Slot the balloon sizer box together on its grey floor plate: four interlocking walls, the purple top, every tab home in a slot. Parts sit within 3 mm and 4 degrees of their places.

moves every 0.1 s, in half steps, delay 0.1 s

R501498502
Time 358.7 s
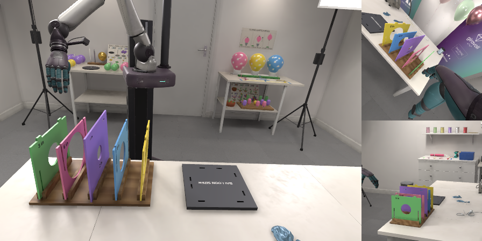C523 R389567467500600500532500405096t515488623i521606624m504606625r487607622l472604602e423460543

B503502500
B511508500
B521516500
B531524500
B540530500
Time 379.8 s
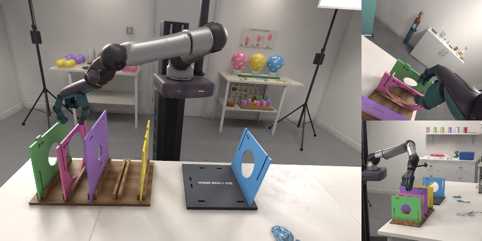C523 R423576405490600500401490494033t515522625i524571626m506571625r490540566l478539559e531509454

R499500502
hold
hold
R499510502t500506500i500494500m500495500
R499524502
R499538504t500506500i500494500m500495500
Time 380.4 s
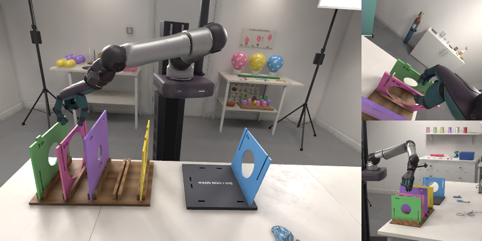C523 R423577405490599500401490494028t515525625i524568626m506568625r490540566l478539559e530510454

R497544503t500505500i500494500m500495500
R497538503t500505500i500494500m500495500
R498530501t500505500i500494500m500495500
R498518501t500505500i500494500m500495500
Rt500505500i500494500m500495500
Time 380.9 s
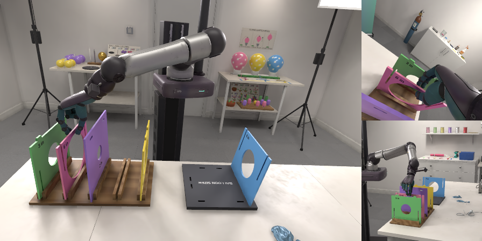C523 R423585405490599500401490494011t515533625i524558626m506560625r490540566l478539559e530513452

Rt500505500i500493500m500495500
Rt500505500m500495500
Rt500501500i500498499m500495500
Rt500508497i499493497m500497498
Rt502523491i497487495m499492495r500501498l501500498
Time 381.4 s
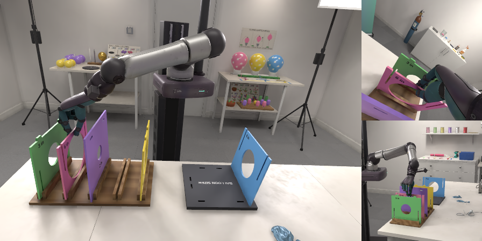C523 R422585405490599500401490494002t515536625i524553627m507554626r490540566l478539559e529514452

Rt505537481i495483492m498488491r500500497
Rt506540478i494483491m499487492l501500497
Rt506540479i494481491r500500497
Rt506538480m504487493r500500497l501500498
Rr500500497l500500498
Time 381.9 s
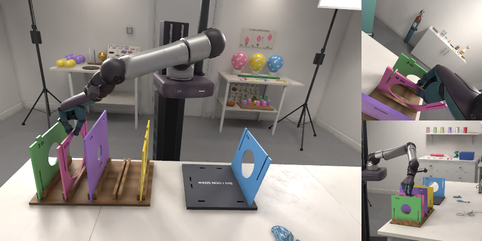C523 R422585405490599500401490494000t514538624i524551626m501552624r490540562l479539556e529514452

Ri495480490l501499498
Rm503486492
hold
hold
hold
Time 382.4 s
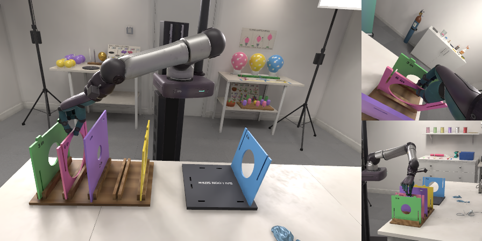C523 R422585405490599500401490494000t515538624i524552626m505552624r491540560l480539554e529514452

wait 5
R501486502
R501470502
R501448502
R499438504e506478510
R499440502e504482507
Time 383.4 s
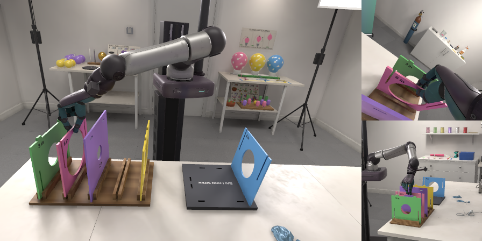C523 R423582405490599499401490494000t515538624i524552626m505552624r491540560l480539554e530512453

R499454502e504484507
R499472502
R499486502
hold
hold
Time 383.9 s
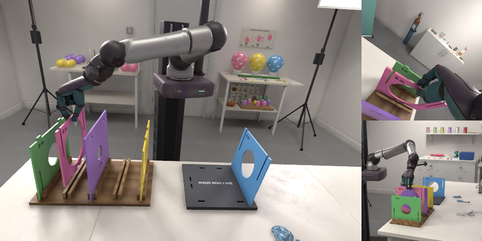C523 R423573405490599500401490494000t515538624i524551626m505552624r491540560l480539554e530508454

hold
R499470502
R499438502
R501400502
R501380504
R503366505
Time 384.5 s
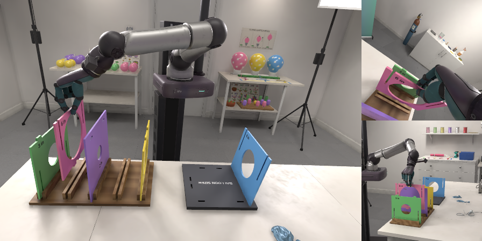C523 R422567405490599499401490494000t515538624i524551626m505552624r491540560l480539554e530505456

R505360504e495452524
R517360505500502500500
R534366503
R561380505
R588398506
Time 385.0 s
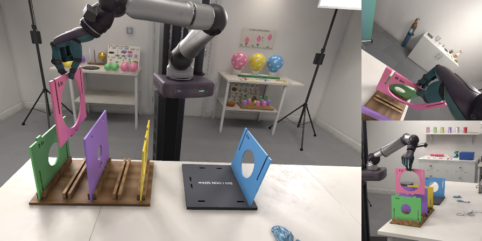C523 R424540405490599499401490494000t515538624i524551626m505552624r491540560l480539554e530494461

R610424506
R625448506e579494545
R633472507e585506545
R638488506500502500500e587514545
R640500506e584518547
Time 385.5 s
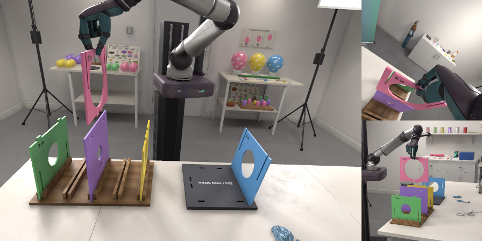C523 R447522406490599499401490495000t515538624i524551626m505552624r491540560l480539554e543490471

R640508506e582522548
R637520508e578528547
R633532507
R627548507501502498500
R621562505
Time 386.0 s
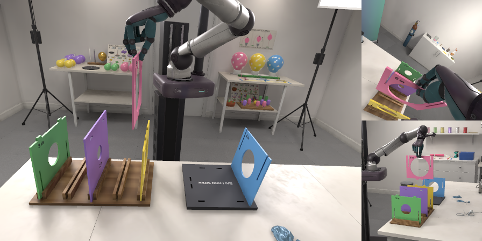C523 R476524407489599499401489496000t515538624i524551626m505552624r491540560l480539554e561494481

R611580504
R599592503
R586606504e551562527
R574614504e546568521
R565620504
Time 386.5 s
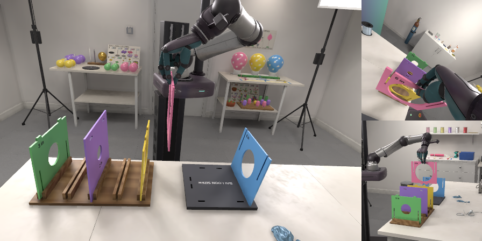C523 R500541407490599499401490496000t515538624i524551626m505552624r491540560l480539554e573504489

R559624504501502498500
R557624504
R555622503
R551612502e523566513
R545600504e518560509
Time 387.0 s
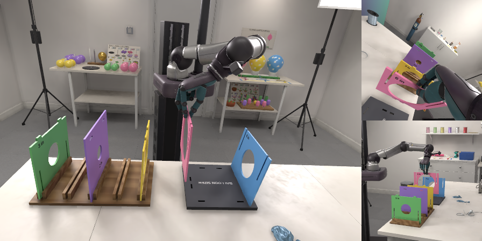C523 R513566408490600499401490497000t515538624i524551626m505552624r491540560l480539554e581518493

R535578502
R527558501
R514534502500500500500
hold
R499504502
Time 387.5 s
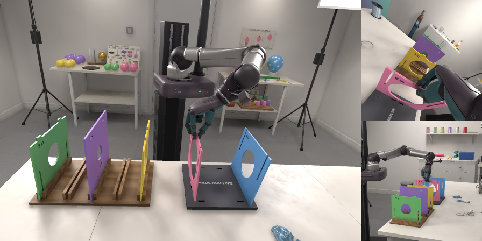C523 R521583408490600500401490497000t515538624i524551626m505552624r491540560l480539554e584527495

hold
hold
R497502503
R498506506
R498508506
R499506504
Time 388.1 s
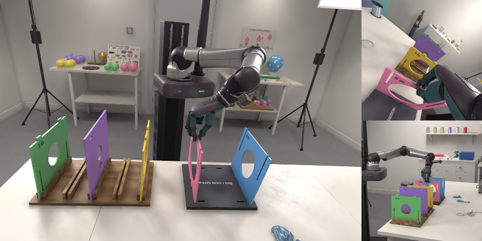C523 R521584408490600500401490497000t515538624i524551626m505552624r491540560l480539554e584528495

R498508501
R498510501
R496512499
R496510499501500498500
R496510499
